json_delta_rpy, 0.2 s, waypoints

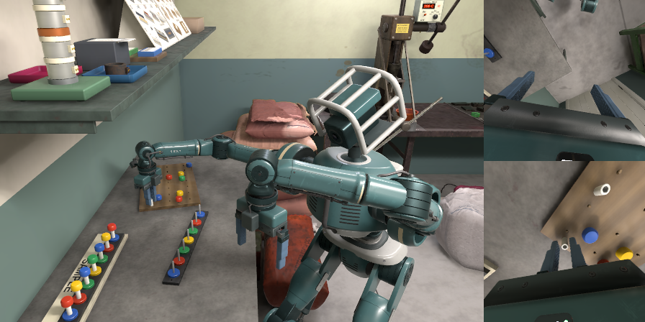R 375 -647 39, -1 0 -100, -94 -35 1, 21. L 492 43 232, 0 0 -100, 0 100 0, 110. Base. Camera 1004 509 752, -64 -66 -40, -72 70 0

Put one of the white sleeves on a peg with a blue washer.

{"right": {"position": {"x": 0.1, "y": 0.1, "z": 0.2}, "rotation": {"roll": -0.2, "pitch": 0.0, "yaw": 0.0}, "grip": 0.07}, "left": {"position": {"x": 0.0, "y": 0.1, "z": 0.0}}, "base": {"forward": 0.0, "left": -0.1, "turn_left": 0.0}}
